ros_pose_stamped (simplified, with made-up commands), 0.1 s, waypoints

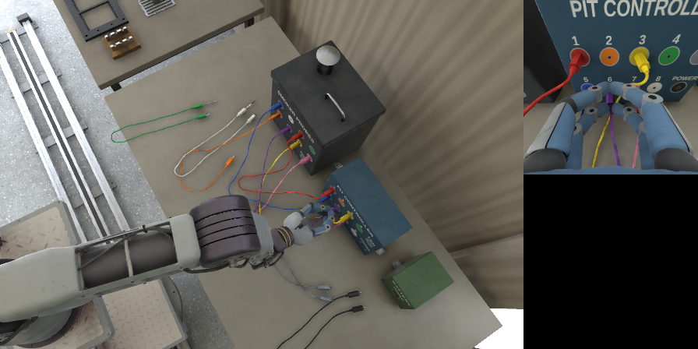R 829 -93 71, 94 4 -35, 5 -100 1, 0, tips 19 -6 145, 18 5 144, -18 9 146, -18 -10 146. Base. Camera 538 -224 1175, 15 29 -95, 88 -47 0
pose: {position: {x: 0.8290, y: -0.0926, z: 0.0708}, orientation: {x: -0.820, y: -0.023, z: -0.572, w: 0.011}}
gripper: {position: 0.0000}
thumb: {thumb_x: 0.0185, thumb_y: -0.0062, thumb_z: 0.1450}
index: {index_x: 0.0184, index_y: 0.0054, index_z: 0.1444}
middle: {middle_x: -0.0184, middle_y: 0.0085, middle_z: 0.1458}
ring: {ring_x: -0.0184, ring_y: -0.0100, ring_z: 0.1457}
base: {forward: 0.0000, left: 0.0000, turn_left: 0.000}

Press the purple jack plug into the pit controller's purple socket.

pose: {position: {x: 0.8341, y: -0.0917, z: 0.0709}, orientation: {x: -0.819, y: -0.023, z: -0.573, w: 0.011}}
thumb: {thumb_x: 0.0185, thumb_y: -0.0003, thumb_z: 0.1421}
index: {index_x: 0.0184, index_y: -0.0018, index_z: 0.1408}
middle: {middle_x: -0.0184, middle_y: -0.0034, middle_z: 0.1407}
ring: {ring_x: -0.0184, ring_y: 0.0020, ring_z: 0.1406}
base: {forward: -0.0001, left: 0.0002, turn_left: -0.001}
